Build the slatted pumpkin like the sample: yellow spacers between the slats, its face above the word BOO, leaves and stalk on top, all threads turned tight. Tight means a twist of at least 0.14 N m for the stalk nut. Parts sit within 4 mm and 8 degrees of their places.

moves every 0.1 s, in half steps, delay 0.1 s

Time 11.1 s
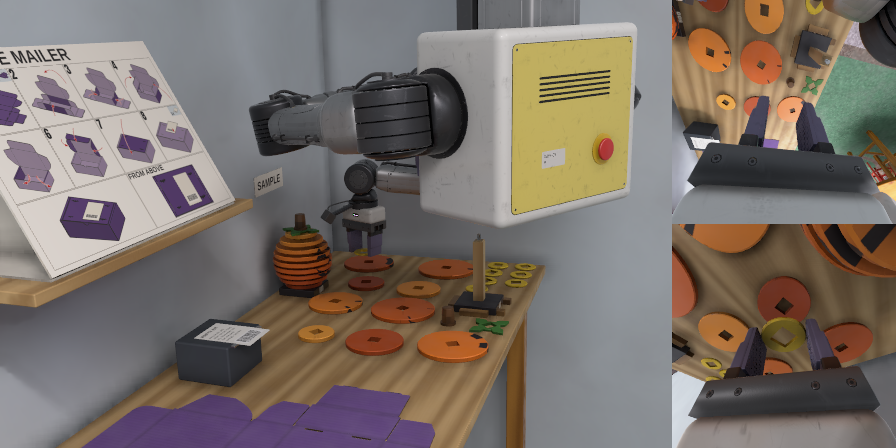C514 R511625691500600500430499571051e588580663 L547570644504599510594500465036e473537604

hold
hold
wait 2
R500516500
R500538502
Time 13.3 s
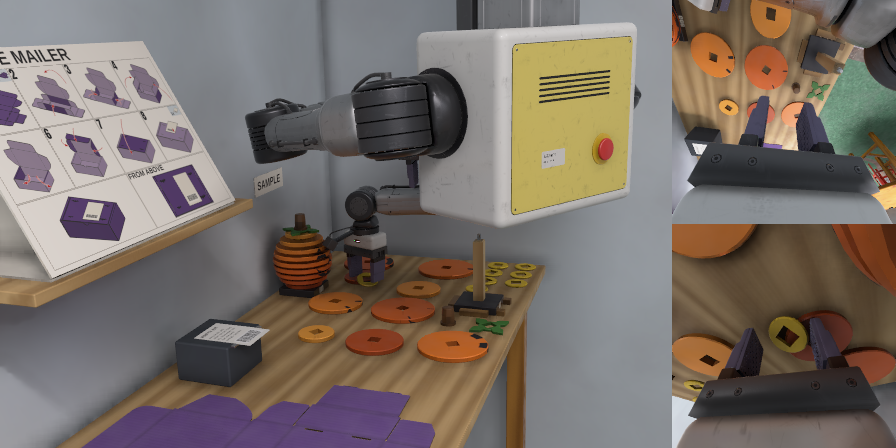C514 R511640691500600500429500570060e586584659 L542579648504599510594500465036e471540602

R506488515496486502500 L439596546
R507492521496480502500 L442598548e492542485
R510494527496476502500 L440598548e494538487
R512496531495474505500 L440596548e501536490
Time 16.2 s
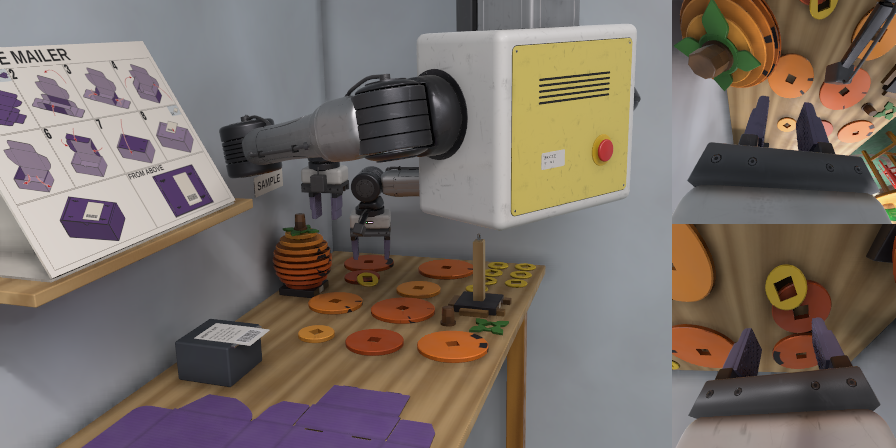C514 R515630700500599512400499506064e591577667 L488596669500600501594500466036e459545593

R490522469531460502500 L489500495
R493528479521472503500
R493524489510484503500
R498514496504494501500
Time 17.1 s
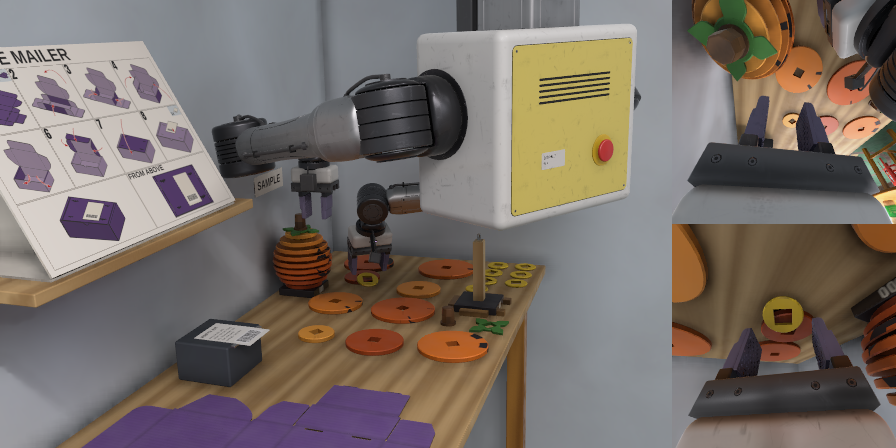C514 R512635693491594534403500475064e596581665 L485596668500600500594500466036e457545591

R500530500
R502538498
R500532500
R500522500
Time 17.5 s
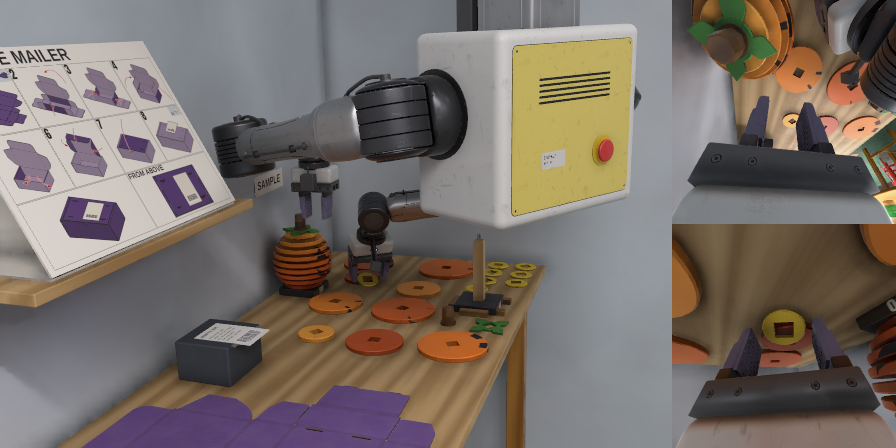C514 R512641693491593535403500475064e596583664 L485596668500600500594500466036e457545591

hold
hold
R500498500502500500483
R500500502
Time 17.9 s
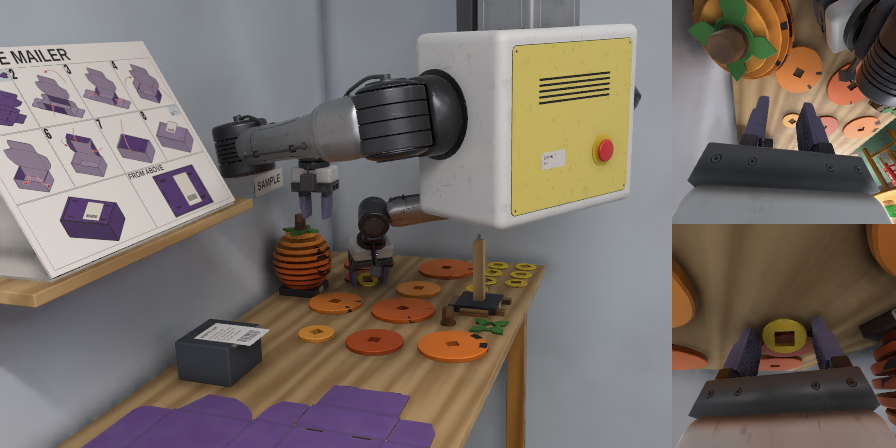C514 R512643693490593535403500474064e595584663 L485596668500600500594500466036e457545591

hold
hold
hold
hold
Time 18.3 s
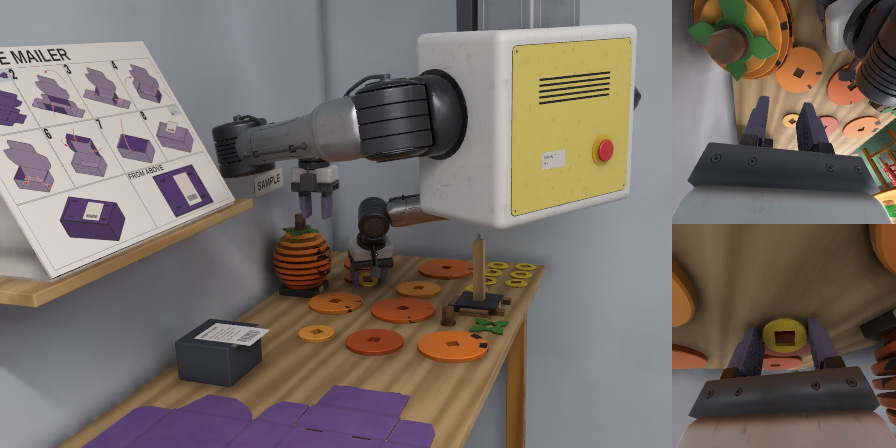C514 R512643693491593536403500474052e595584663 L485596668500600500594500466036e457545591

hold
hold
R500500500500500500496
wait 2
R500486500
R500470502496500499500
R496452515486508498500
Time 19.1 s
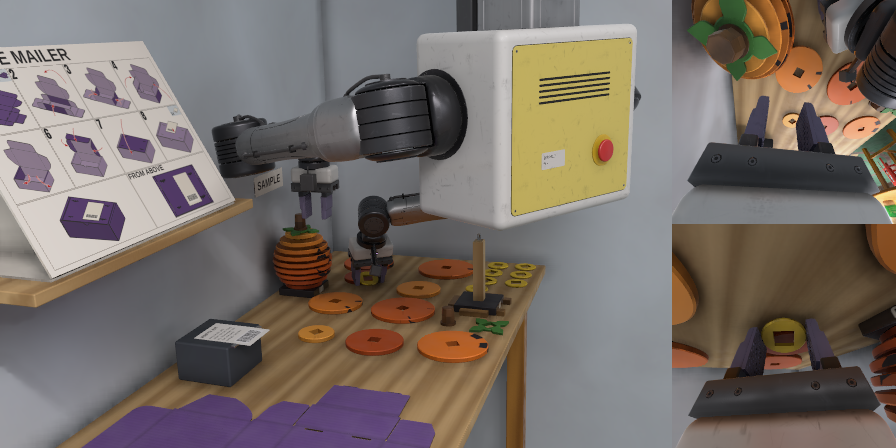C514 R512641693491593536403500474051e596584663 L485596668500600500594500466036e457545591

R492444529473516493500 L500500502
R487444540461522493500
R485454542457524494500
R490466534463522495500
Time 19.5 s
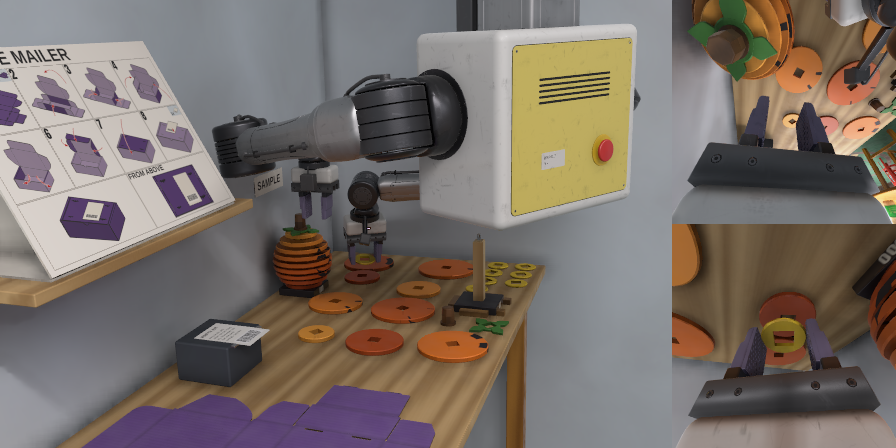C514 R510630699497599515401500486051e590577666 L485596668500600500594500466036e457545591

R493478521475514497500
R497490508488508500500
R498496502
R500500500500500500500
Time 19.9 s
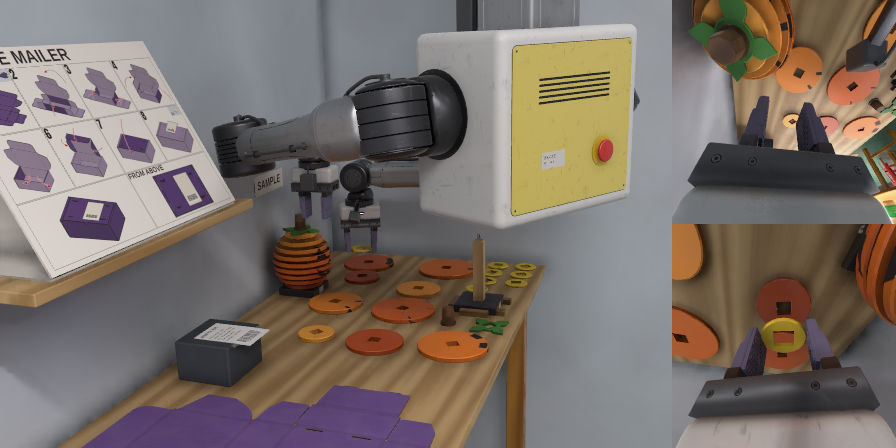C514 R509626703500600500400500496051e582572666 L485596668500600500594500466036e457545591

hold
hold
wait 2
R500516502
R500534502
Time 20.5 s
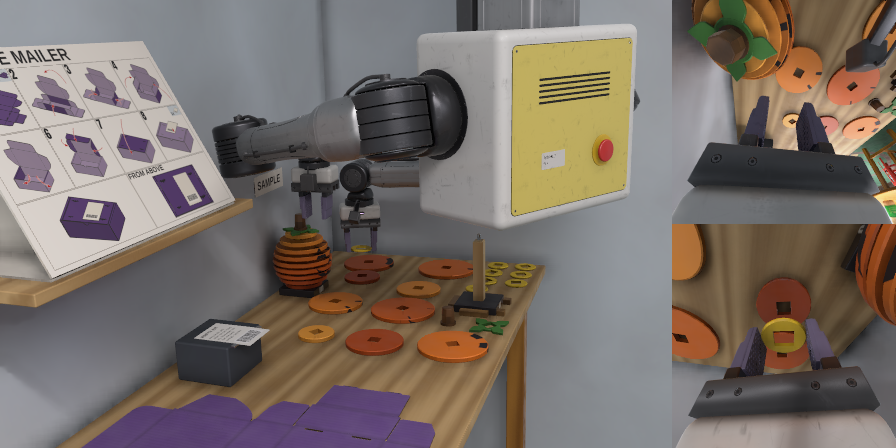C514 R509626703500600500400500495051e582572666 L485596668500600500594500466036e457545591

R500558500500498500500
R500568500
R500562502
R500542500500498500540
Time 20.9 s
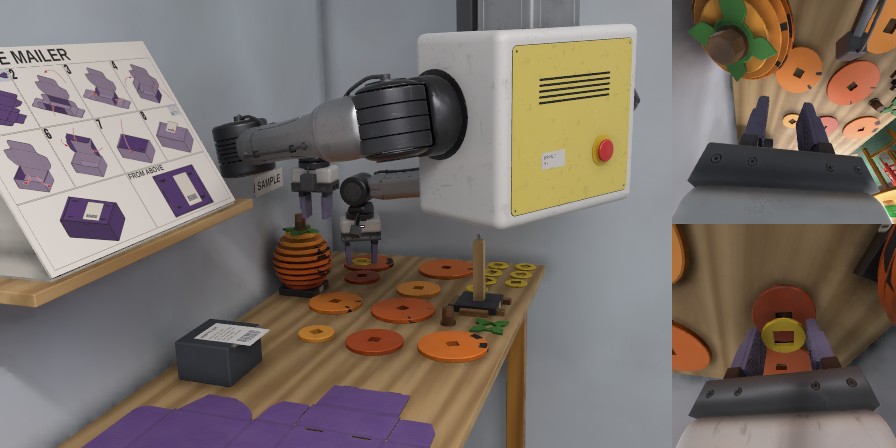C514 R509637704500600500400500494051e578574663 L485596668500600500594500466036e457545591

R500520500500500500540
R500506500500500500540
R500500502500500500540
R500500502500500500540
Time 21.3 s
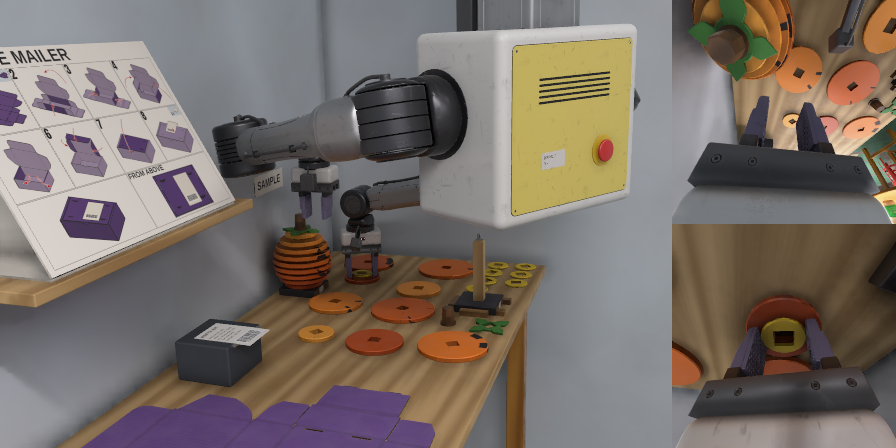C514 R509642703500600500400500494051e576575661 L485596668500600500594500466036e457545591

R500500500500500500536
hold
hold
hold
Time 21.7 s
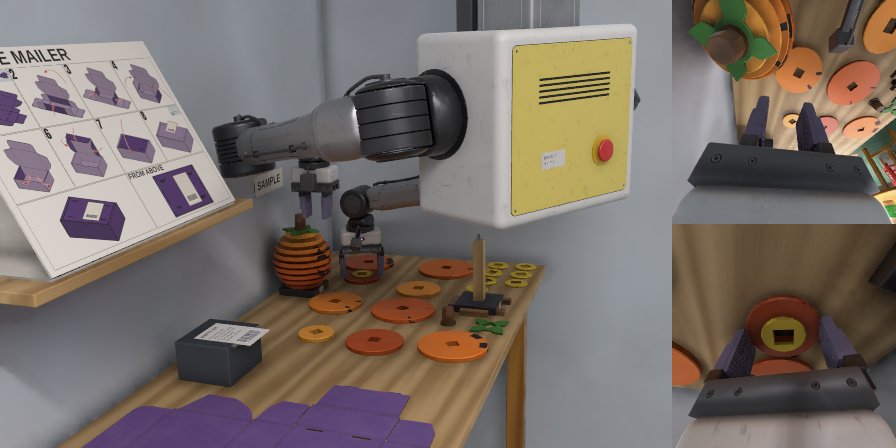C514 R509642703500600500400500494085e576575661 L485596668500600500594500466036e457545591

hold
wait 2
R500510500
R502516500502500500489
R502514498
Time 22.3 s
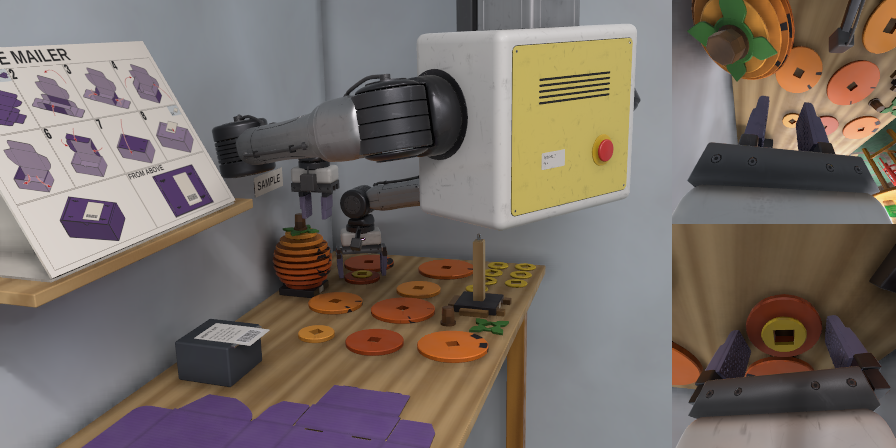C514 R509643704500600500400500494094e575575661 L485596668500600500594500466036e457545591

R500506498500500500500
hold
hold
hold
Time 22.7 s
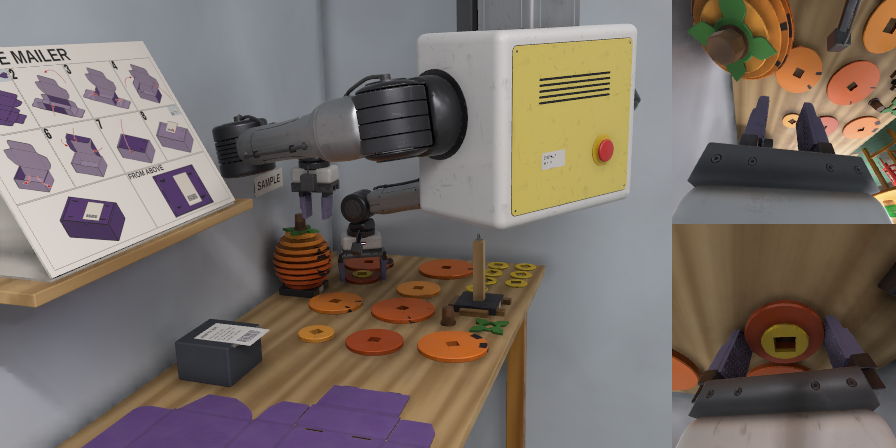C514 R509645703500600500400500494087e575576660 L485596668500600500594500466036e457545591

hold
hold
R501488496500504500500
R506478487500510500500
R515482474500520500500
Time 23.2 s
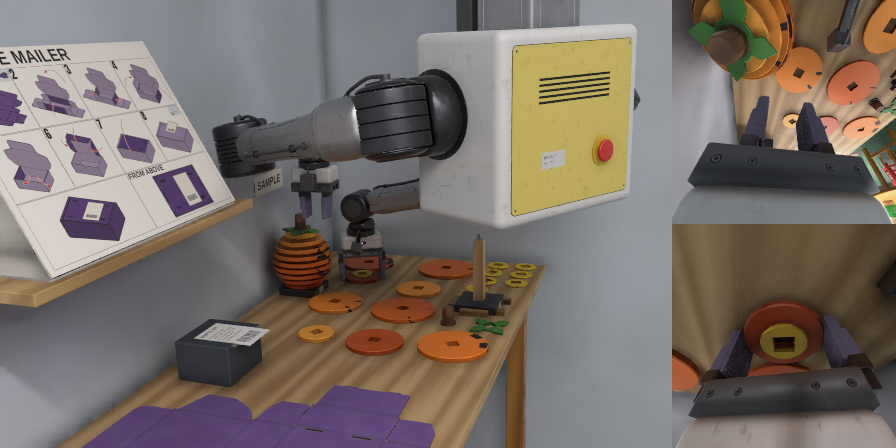C514 R509644703500600500400500495086e576576661 L485596668500600500594500466036e457545591

R521494461500528500500
R524500451500532500500
R524502452500530500500
R516512468498522500500
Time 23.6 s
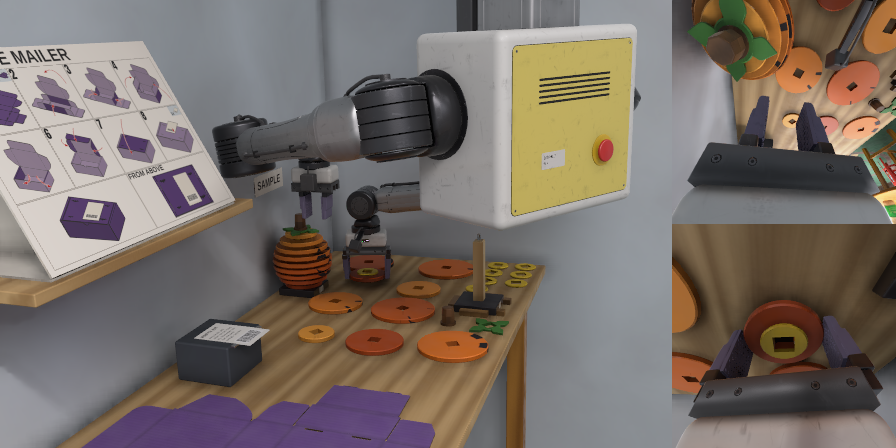C514 R513642696500600501401500513086e586581662 L485596668500600500594500466036e457545591

R510520483498512500510
R503516492500506500500
hold
hold
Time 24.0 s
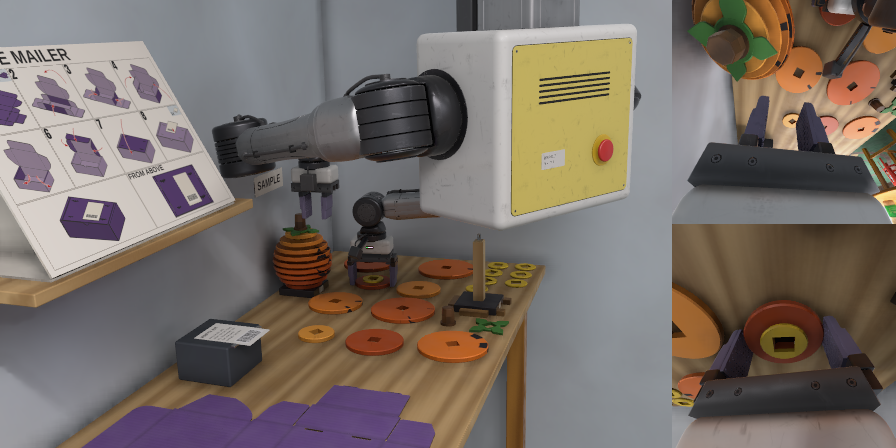C514 R515645691500600500403500524086e590585661 L485596668500600500594500466036e457545591

hold
hold
R500492500 L519498506500502500500
R500482502 L538504515502504500500
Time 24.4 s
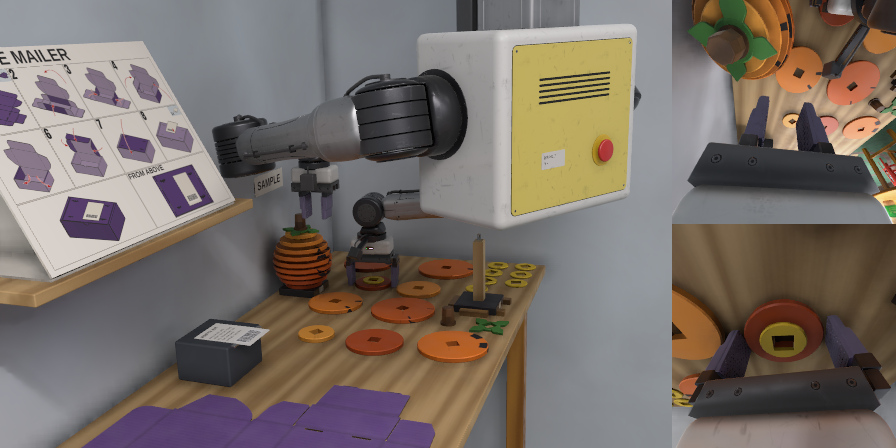C514 R515645691500600500403500524094e590585661 L485596668500600500594500466036e457545591

R506472511498504500500 L555538523506508497500e531516522
R511470521496510501460 L560578524508510497500
R518476532492516503460 L559608523508510497500
R524484541490522503460 L555622519508510497500
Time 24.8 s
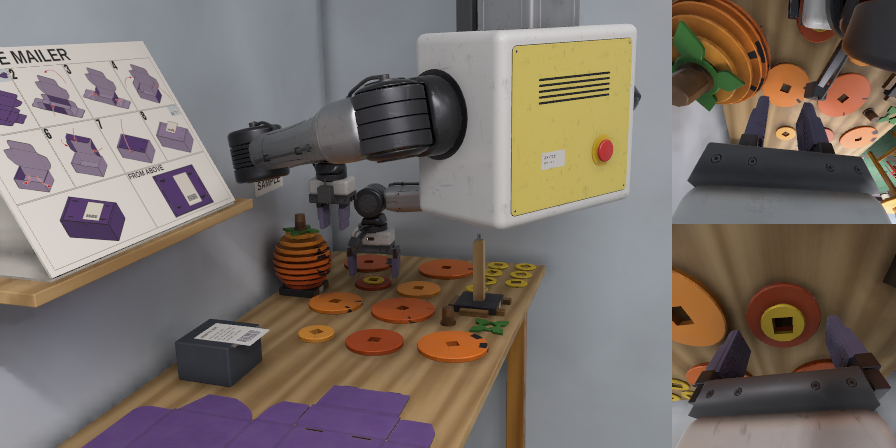C514 R516639694499600498404500528094e591583663 L496606673501600504592500460036e463548595

R526488547490524503500 L551624518506510497500
R522490544490524503460 L547616518506510497500
R516494532494518503460 L534588516506508497500
R511496521496512502465 L523560509e537526507
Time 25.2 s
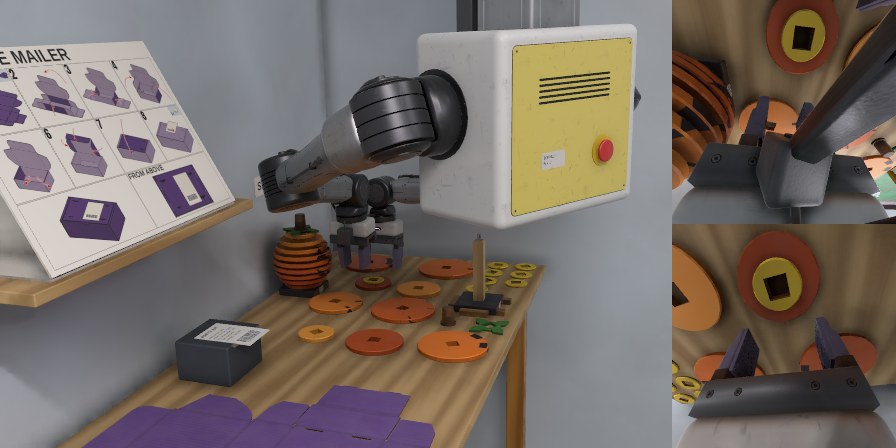C514 R521637703496600492410500544066e593581665 L506631676504600508589500454036e476563598

R503496510 L508530503502502500500
R501498504
hold
L500500500
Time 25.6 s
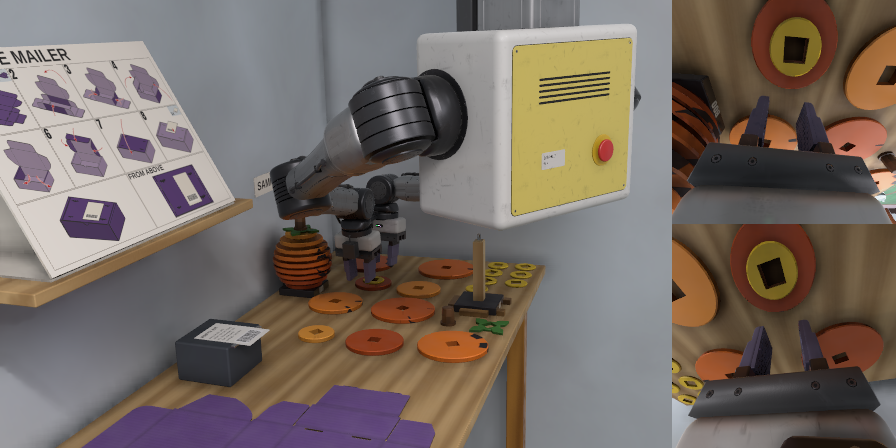C514 R522636704495599491412500547036e593580665 L508636677505600509588500453036e481566599

hold
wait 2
R500516500 L502516500
R502534498 L502534500
R504542498 L504542498
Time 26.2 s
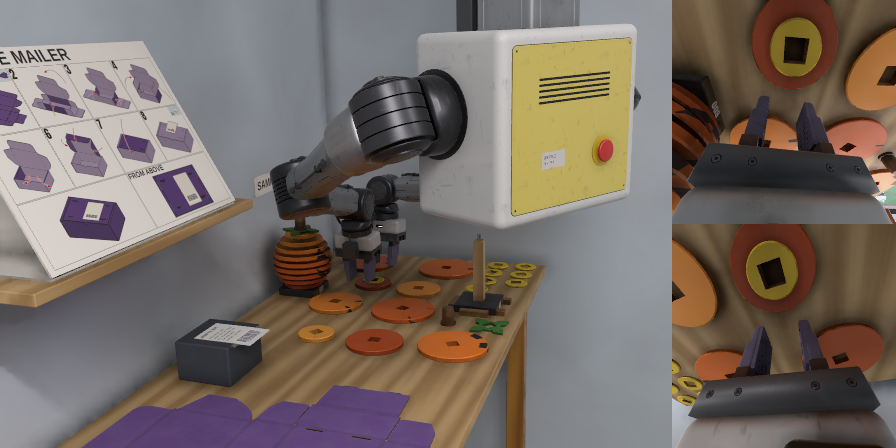C514 R522637705495599491412500547036e593580665 L508637677505599509588500453036e481567599

R502536498 L502536500
R497522494 L503520508
R493508489 L506508513502500500500
R495500491 L505500509
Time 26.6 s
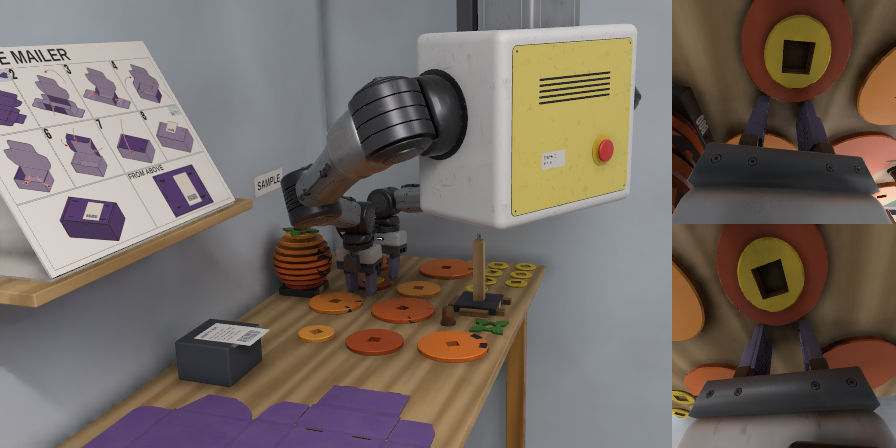C514 R523644704495599491412500547036e591582663 L509645678505600509588500453036e486570600

hold
hold
R494480489 L507478505
R500456486e522490515 L510454501
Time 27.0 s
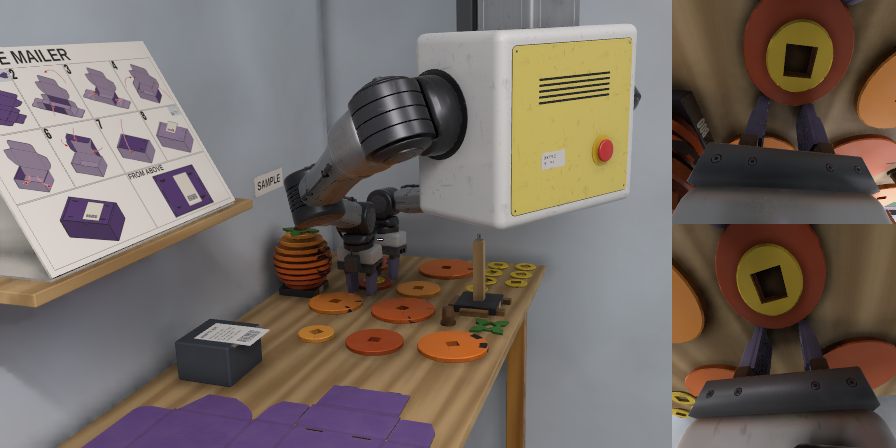C514 R523644704495600492412500547036e592582663 L509645678505600509588500453036e487570600

R515434476 L527430490
R535424459 L545420476e451464494
R555424444 L565418459
R564430435 L574424450
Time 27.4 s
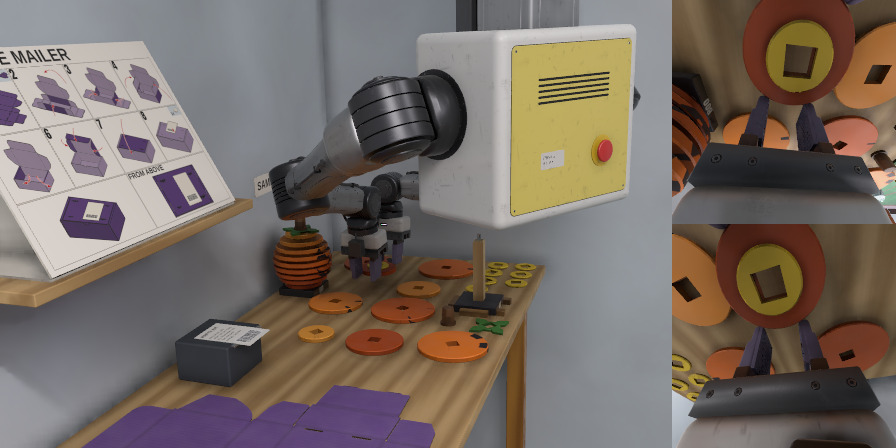C514 R526633701495600493412500547036e601581667 L513633675504600509588501453036e479565599

R566434433 L576428448
R564432433 L574428450
R566432435496500501500 L576428450e491470507
R566434435 L576430450e500472512
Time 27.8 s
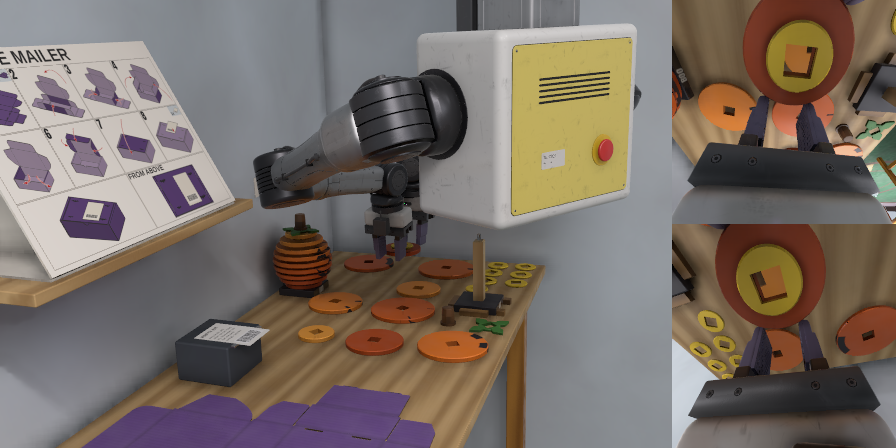C514 R541618689495600493412499547036e620580668 L527619664504600509588501453036e473560598

R566434433e577472504 L576430448
R568436433e580456508 L578434448
R574450430e583460499 L584446445502502498500
R579468425 L587462440
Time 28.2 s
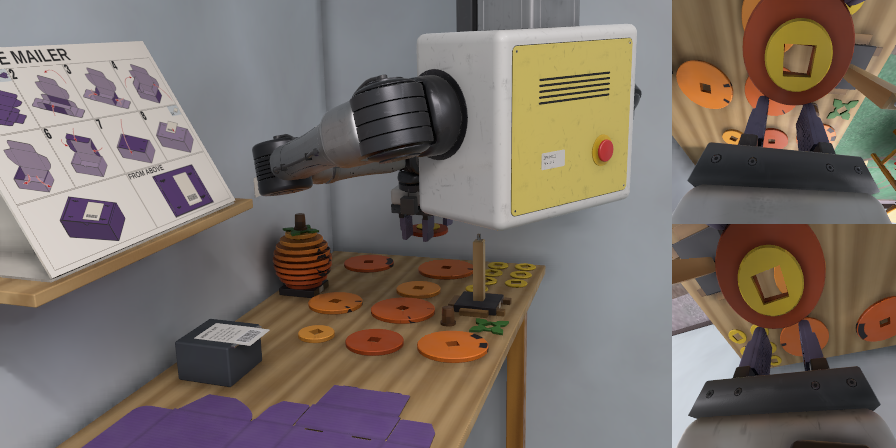C514 R555605678496600493412500548036e637574669 L541605652504600509588501453037e473555600

R580486421 L590480436
R578498421 L586494436
R562502437 L570500453
R542502454 L550500469
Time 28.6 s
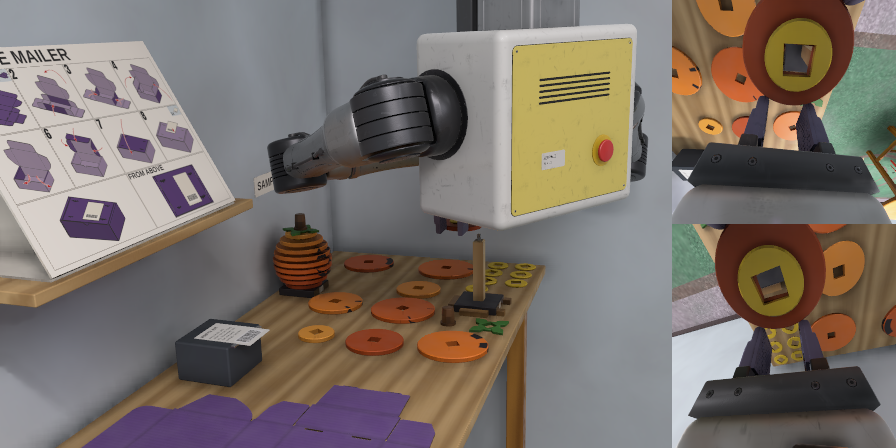C514 R572601664496600493412500548036e655568665 L558601639504600508588501453037e481556603

R518502471 L526500486
L512498498
hold
hold
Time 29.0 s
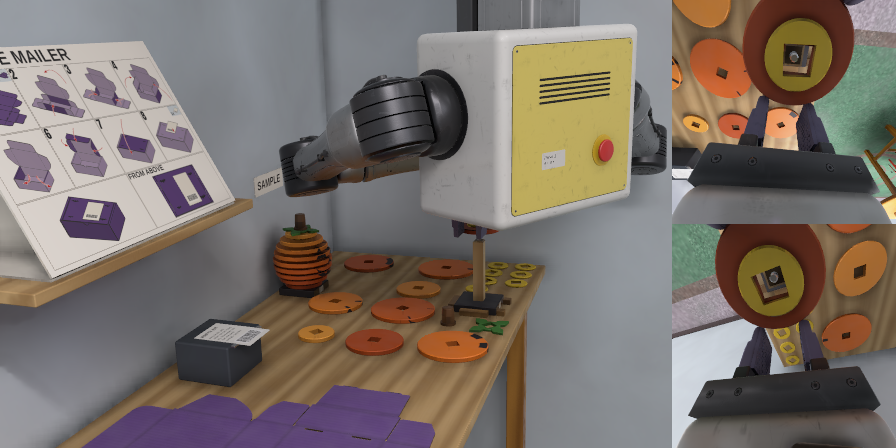C514 R578601659496600492412500548036e661565663 L564601633504600508588500453037e485557605

hold
R497500490496500502500
hold
hold
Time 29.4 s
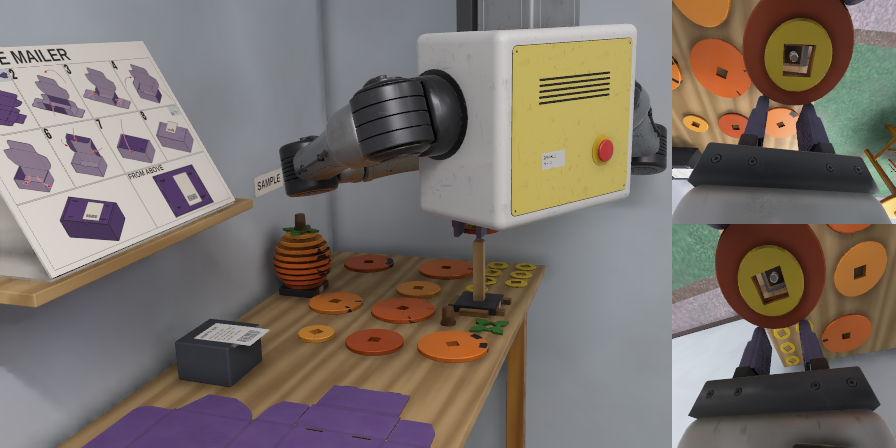C514 R578601659496600492412500548036e661565663 L565601634504600508588500453037e485557605

R494518489496502502500 L503516506502502498500
R494534487496504502500 L501532504502504498500
R494540487 L501538504504504498500
R496534488 L502530504
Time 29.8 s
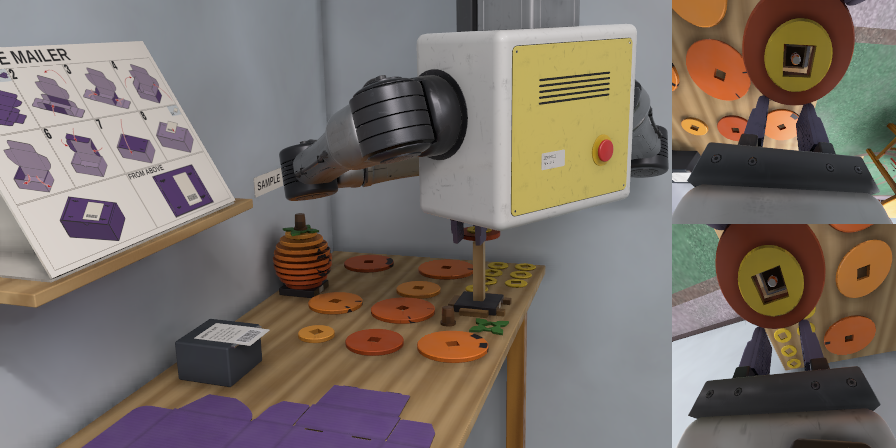C514 R578605659495600492413500549036e662566662 L564605633504600507587500451037e485559604

R495530491 L505526505
R495530491 L505528505
R495544491498500500500 L503542506
R495558491 L503558506
